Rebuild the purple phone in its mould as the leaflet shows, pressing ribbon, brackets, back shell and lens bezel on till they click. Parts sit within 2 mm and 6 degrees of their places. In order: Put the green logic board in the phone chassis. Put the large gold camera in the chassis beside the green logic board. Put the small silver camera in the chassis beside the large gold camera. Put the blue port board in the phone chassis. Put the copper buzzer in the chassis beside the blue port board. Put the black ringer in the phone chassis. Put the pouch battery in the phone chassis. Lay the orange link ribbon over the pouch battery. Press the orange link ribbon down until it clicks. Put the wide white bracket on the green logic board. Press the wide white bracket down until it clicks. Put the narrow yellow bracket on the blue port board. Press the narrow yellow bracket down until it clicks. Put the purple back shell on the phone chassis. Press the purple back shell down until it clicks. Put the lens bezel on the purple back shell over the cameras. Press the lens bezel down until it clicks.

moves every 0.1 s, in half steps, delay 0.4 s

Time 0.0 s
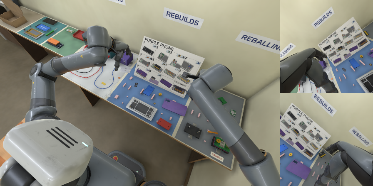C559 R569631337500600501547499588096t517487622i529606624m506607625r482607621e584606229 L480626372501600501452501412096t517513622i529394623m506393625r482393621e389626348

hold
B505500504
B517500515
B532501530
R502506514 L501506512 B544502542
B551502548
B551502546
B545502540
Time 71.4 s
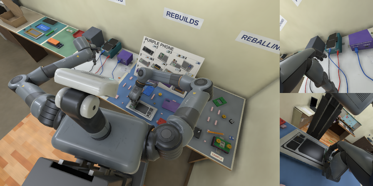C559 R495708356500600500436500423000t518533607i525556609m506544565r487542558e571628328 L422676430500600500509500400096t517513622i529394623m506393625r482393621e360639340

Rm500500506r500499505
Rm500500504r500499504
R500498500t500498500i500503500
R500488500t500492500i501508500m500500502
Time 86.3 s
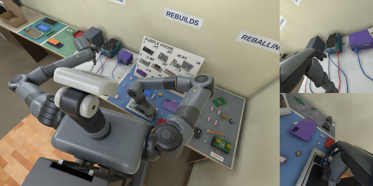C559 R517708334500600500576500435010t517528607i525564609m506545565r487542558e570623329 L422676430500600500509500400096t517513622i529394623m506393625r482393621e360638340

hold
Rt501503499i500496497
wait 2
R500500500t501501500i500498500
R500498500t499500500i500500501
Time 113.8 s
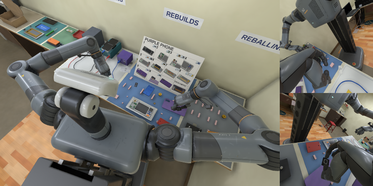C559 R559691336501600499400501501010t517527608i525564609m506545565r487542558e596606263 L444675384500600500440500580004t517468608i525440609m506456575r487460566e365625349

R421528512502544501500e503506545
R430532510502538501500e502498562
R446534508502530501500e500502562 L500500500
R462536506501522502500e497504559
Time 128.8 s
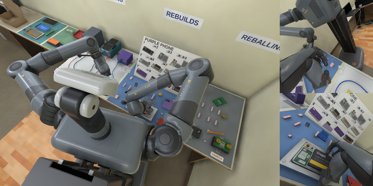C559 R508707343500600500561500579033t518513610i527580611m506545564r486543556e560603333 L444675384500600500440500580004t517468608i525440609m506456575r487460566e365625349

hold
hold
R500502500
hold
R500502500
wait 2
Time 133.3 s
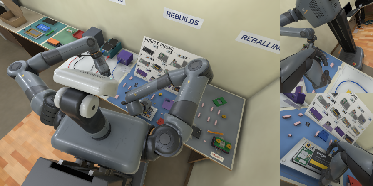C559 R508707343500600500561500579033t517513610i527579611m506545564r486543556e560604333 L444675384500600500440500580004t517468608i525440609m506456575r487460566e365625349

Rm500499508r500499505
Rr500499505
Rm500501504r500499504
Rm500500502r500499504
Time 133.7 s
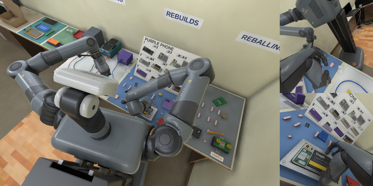C559 R508705343500600500561500579038t517510614i527583615m506545566r487542558e560602332 L444675384500600500440500580004t517468608i525440609m506456575r487460566e365625349

hold
hold
hold
hold
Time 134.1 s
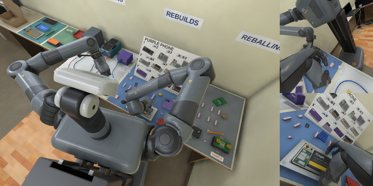C559 R508705343500600500561500579038t517509615i527583616m506544574r487541564e560602332 L444675384500600500440500580004t517468608i525440609m506456575r487460566e365625349

R499488498t500498503i500502503
R499478498t500496506i500505507
R500482500i500504506
R501494498
R506498482495502505500t500499501
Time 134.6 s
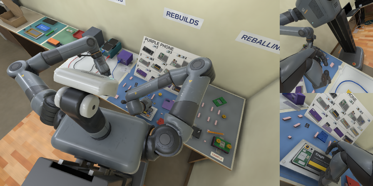C559 R508705343500600500561500579038t517509615i527583616m506544575r487540567e560602332 L444675384500600500440500580004t517468608i525440609m506456575r487460566e365625349

R510496466490502509500
R514494457488500509500
R516494457488500509500
R514496457488500509500
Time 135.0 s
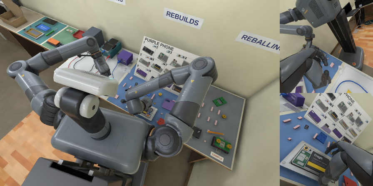C559 R508702342500600500561501579044t517505621i527588622m506544575r487540567e561600331 L444675384500600500440500580004t517468608i525440609m506456575r487460566e365625349

R510496460488500509500
R506502476
R502508491
R500510500
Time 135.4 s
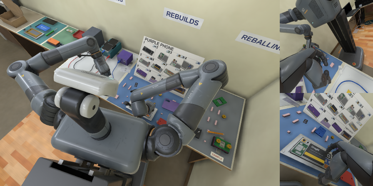C559 R511701333493599491561512578044t517505621i527588622m506544575r487540567e568598325 L444675384500600500440500580004t517468608i525440609m506456575r487460566e365625349

R501510502
hold
R500504500
R500502500
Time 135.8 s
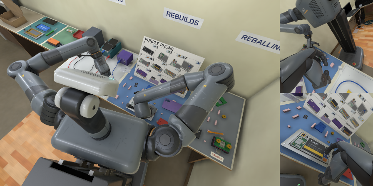C559 R512701328489599487561517578045t517505621i527588622m506544575r487540567e572598322 L444675384500600500440500580004t517468608i525440609m506456575r487460566e365625349

hold
hold
hold
R498498501
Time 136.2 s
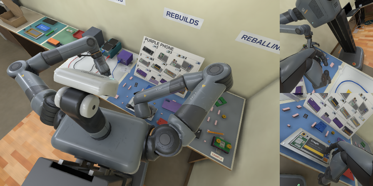C559 R512703328489599487561517578045t517505621i527588622m506544575r487540567e572599322 L444675384500600500440500580004t517468608i525440609m506456575r487460566e365625349

R497498503
R497500503
hold
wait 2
R498500501
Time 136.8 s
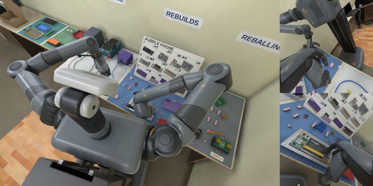C559 R511703329490599487561517578045t517505621i527588622m506544575r487540567e572599323 L444675384500600500440500580004t517468608i525440609m506456575r487460566e365625349

R496500501
hold
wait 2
R497500503
R493500504
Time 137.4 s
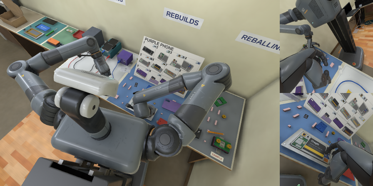C559 R511703329490599487561517578045t517505621i527588622m506544575r487540567e571599323 L444675384500600500440500580004t517468608i525440609m506456575r487460566e365625349

R491500504
R491500506
R489500507
R487500507
hold
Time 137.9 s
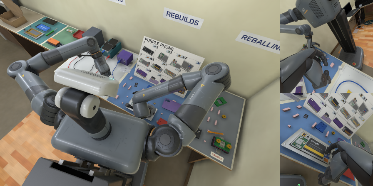C559 R511703329490599487561517577045t517505621i527588622m506544575r487540567e571599324 L444675384500600500440500580004t517468608i525440609m506456575r487460566e365625349

hold
hold
R489494507
R488488509
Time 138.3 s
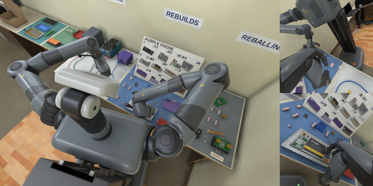C559 R510703329490599486562517576045t517505621i527589622m506544575r487540567e570600324 L444675384500600500440500580004t517468608i525440609m506456575r487460566e366625350

R475490517
R459496525
R447498534i500498499 L495502503500500500500
R437500543
R489500507499500498500i499495500 B500500500
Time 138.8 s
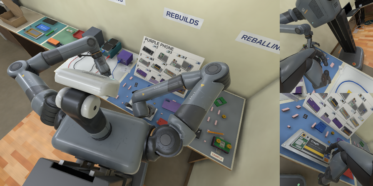C559 R510701329491599486563517576045t517505621i527589622m506544575r487540567e570599324 L444675384500600500440500580004t517468608i525440609m506456575r487460566e365625349

R491498506i499493500
R489500505
R498500501501492502500i500500501
Ri500502500 L511496495
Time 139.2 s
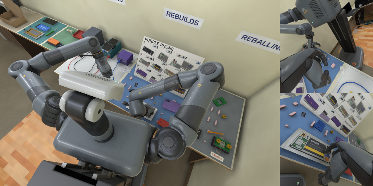C559 R509702329493598484569517571047t517505621i528592622m506544575r487540567e566601328 L446674383499600501441499580004t517468608i525440609m506456575r487460566e366625350

Ri500502500 L512496497
R485502512503494505500
R464502528507486511500i500501500
R469496523505486511500 L494502500
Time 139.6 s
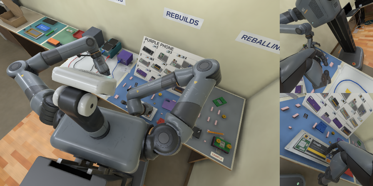C559 R507702330494598484567516573044t517505621i527586622m506544575r487540567e566601328 L443675384500600500440500580004t517468608i525440609m506456575r487460566e365625349

R487490507
R498488501
R500492500 L500498500
hold
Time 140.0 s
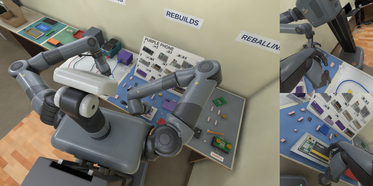C559 R503702333490598486561517577044t517505621i527588622m506544575r487540567e566601328 L444675385500600500440500580004t517468608i525440609m506456575r487460566e366625350

L498500501
hold
hold
hold
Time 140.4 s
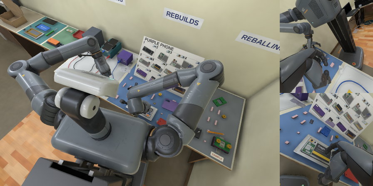C559 R503700333488598486560518578045t517505621i527588622m506544575r487540567e567600327 L444675384500600500440500580004t517468608i525440609m506456575r487460566e366625350

hold
R478498512
R457498526
R448500530
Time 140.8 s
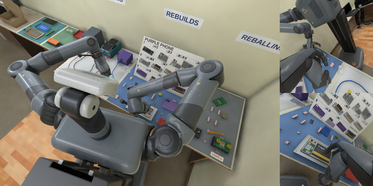C559 R503700333488598486560518578045t517505621i527588622m506544575r487540567e567600327 L444675384500600500440500580004t517468608i525440609m506456575r487460566e366625350

R451500527
R471504516502500499500
R491508504
R502510499
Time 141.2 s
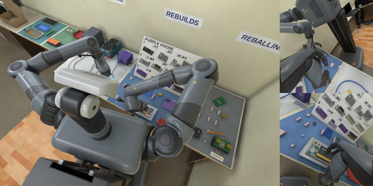C559 R497700337488598486560518578045t517505621i527588622m506544575r487540567e563601330 L444675384500600500440500580004t517468608i525440609m506456575r487460566e366625350

R502510499
hold
R500504500
R500502500
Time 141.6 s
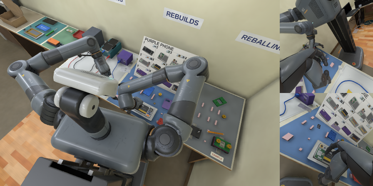C559 R491701340489598487560517578045t517505621i527588622m506544575r487540567e557603334 L444675384500600500440500580004t517468608i525440609m506456575r487460566e366625350

hold
hold
R504500499
R505500497
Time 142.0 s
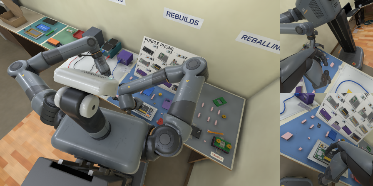C559 R491702340488598487560517578045t517505621i527588622m506544575r487540567e556604335 L444675384500600500440500580004t517468608i525440609m506456575r487460566e366625350

R505498497 L500500500
R505498497
hold
hold
hold
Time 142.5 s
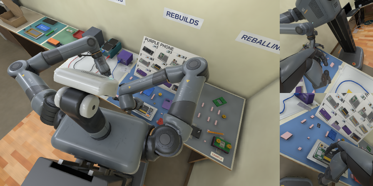C559 R492702340488598487560518578045t517505621i527588622m506544575r487540567e557604334 L444675384500600500440500580004t517468608i525440609m506456575r487460566e366625350

hold
R502500499
hold
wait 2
R501500498
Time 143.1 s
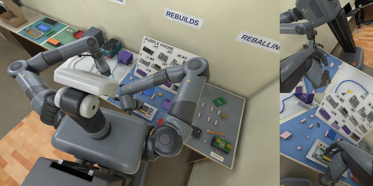C559 R493702339488598487560517578045t517505621i527588622m506544575r487540567e557604334 L444675384500600500440500580004t517468608i525440609m506456575r487460566e366625350

hold
R502500499
R502500499
hold
hold
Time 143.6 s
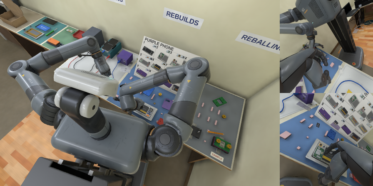C559 R493702339488598487560518578045t517505621i527588622m506544575r487540567e558603334 L444675384500600500440500580004t517468608i525440609m506456575r487460566e366625350

hold
R501500498
hold
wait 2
R504500499
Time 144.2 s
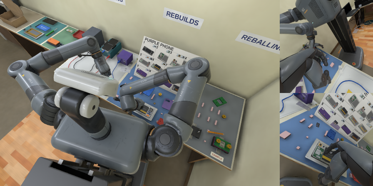C559 R493702339488598487560517578045t517505621i527588622m506544575r487540567e558603334 L444675384500600500440500580004t517468608i525440609m506456575r487460566e366625350

R505500497
R505500497
R505500497
R505500497
hold
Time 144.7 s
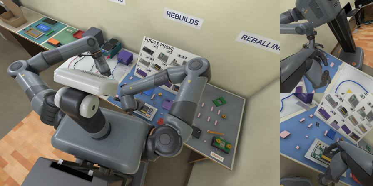C559 R494702339488598487560517578045t517505621i527588622m506544575r487540567e558603333 L444675384500600500440500580004t517468608i525440609m506456575r487460566e366625350

R502500499
hold
hold
R500494500
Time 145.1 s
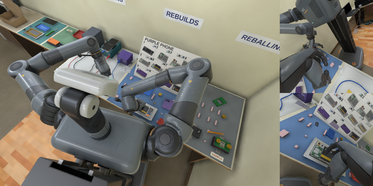C559 R495702338488598487560518578045t517505621i527588622m506544575r487540567e559603333 L444675384500600500440500580004t517468608i525440609m506456575r487460566e366625350

R504490499
R514492492
R527498483
R532502481
R530502482
R520508489
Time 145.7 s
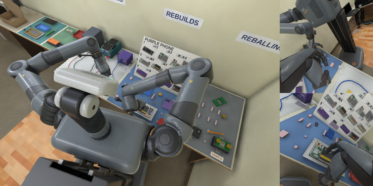C559 R495701338488598487560517578045t517505621i527588622m506544575r487540567e560602332 L444675384500600500440500580004t517468608i525440609m506456575r487460566e366625350

R507512496
R500512500
R498510501
hold
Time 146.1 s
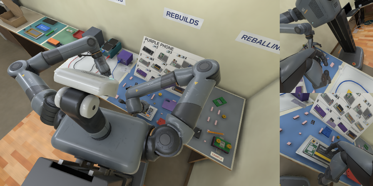C559 R502701334488598487560518578045t517505621i527588622m506544575r487540567e565601328 L444675384500600500440500580004t517468608i525440609m506456575r487460566e366625350

R499510498
Ri500501501
hold
hold
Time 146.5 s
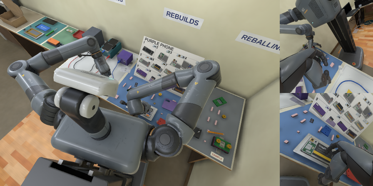C559 R503703334489599488560517578044t517505621i527587622m506544575r487540567e565602329 L444675384500600500440500580004t517468608i525440609m506456575r487460566e366625350

R496502501494500502500t500499502i500504503
R494494502
R496490501t500499502i500504503
R498488501
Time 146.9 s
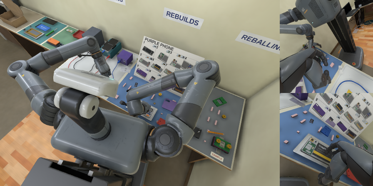C559 R503703334489599489560516578044t517505621i527587622m506544575r487540567e565602329 L444675384500600500440500580004t517468608i525440609m506456575r487460566e366625350

R500488500i500499500
R500492500i500498499
hold
hold
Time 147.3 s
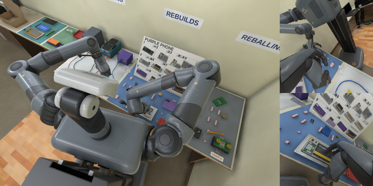C559 R502702334489598487560517578047t517503623i528591625m506544575r487540567e565601329 L444675384500600500440500580004t517468608i525440609m506456575r487460566e366625350

hold
hold
hold
R500488500t500502500i500498500
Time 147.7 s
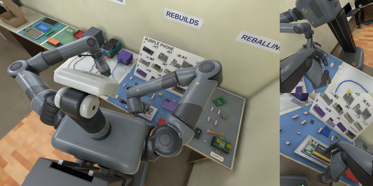C559 R502700334488598486560518578047t517503623i527589624m506544575r487540567e566600328 L444675384500600500440500580004t517468608i525440609m506456575r487460566e366625350

R504478499t501505500i500494500m500500499r500500498
R525470493499512498500t500501499i500499500m500501500r500501500
R548468487499526496500t500503500i500497500m500500499r500500499
R575472485501538496500t500505501i500495500m500500497r500500497
R590478481502544493500t500506501r500500497e555480432
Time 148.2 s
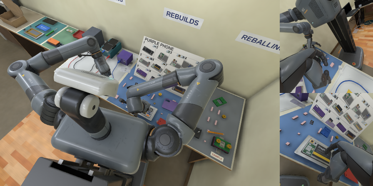C559 R502698334488598486560518578046t517504623i527589624m506544575r487540567e566599327 L444675384500600500440500580004t517468608i525440609m506456575r487460566e366625350

R593484478502546493500m500500497r500500497e549482427
R590490481500546494500m500500497r500500497e529462430
R590492481500548494500m500500497e504434435
R594492482500550494500m500500497r500500497e508446428
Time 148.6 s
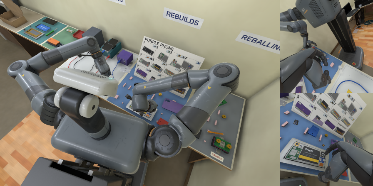C559 R515692332488599489576516563038t517509623i527583624m506544573r487540564e574595318 L444675384500600500440500580004t517468608i525440609m506456575r487460566e366625350

R598494481501552496500m500500497r500500497e536492408
R600498480501552496500m500500497e558538390
R604500477501550496500m500500497r500501498e553558379
R604502477501550498500m500500497r500501498e538560376
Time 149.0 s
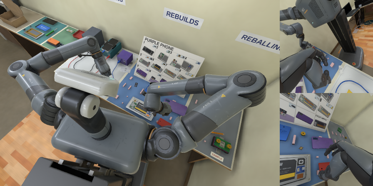C559 R535690328489599494594512533034t517512624i527581624m506544569r487540561e581586302 L444675384500600500440500580004t517468608i525440609m506456575r487460566e366625350

R600502478503552497500m500501498e521554389
R600502480503552495500r500501499e505540410
R602504480501552498500m500501499r500501499e497528426
R600506480502552499500
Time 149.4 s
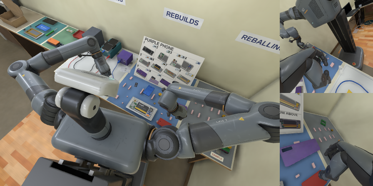C559 R557689323490599500599510495034t517512624i527581624m506544565r487541558e591591278 L444675384500600500440500580004t517468608i525440609m506456575r487460566e366625350

R602510480502552501500r500501500
R600510480502550501500
R600512480502550501500
R598516481502550501500
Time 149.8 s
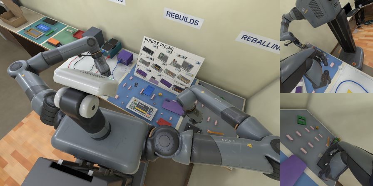C559 R579690319491599505590510457034t517512624i527581624m506545564r486542556e593601256 L444675384500600500440500580004t517468608i525440609m506456575r487460566e366625350

R598522481505550503500
R596528481505548503500
R578532484503540503500
R553532488502526501500
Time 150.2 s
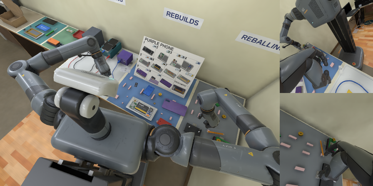C559 R602692314492599510566513426034t517512624i527581624m506545563r486543557e592603249 L444675384500600500440500580004t517468608i525440609m506456575r487460566e366625350

R530526494502514499500
R512518497500506500500
R501510498
hold
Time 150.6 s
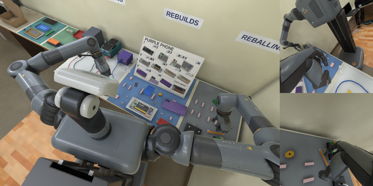C559 R620699311493599515539517409034t517512624i527581624m506545563r486543557e593603252 L444675384500600500440500580004t517468608i525440609m506456575r487460566e366625350

hold
hold
hold
R504502501
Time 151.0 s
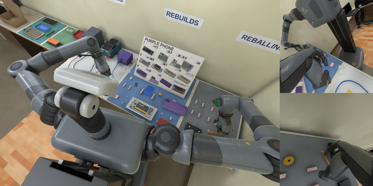C559 R623702310494599516535517408034t517512624i527581624m506545563r486543557e594603256 L444675384500600500440500580004t517468608i525440609m506456575r487460566e366625350

R509504502
R509508502
R506512500
R504514499
R500514500
R498510501
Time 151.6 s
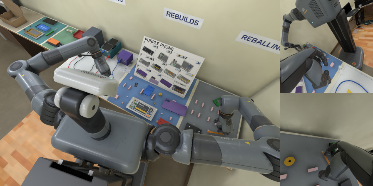C559 R624703310494599516535517408034t517512624i527581624m506545563r486543557e594603256 L444675384500600500440500580004t517468608i525440609m506456575r487460566e366625350

R500506500
hold
hold
R500498500
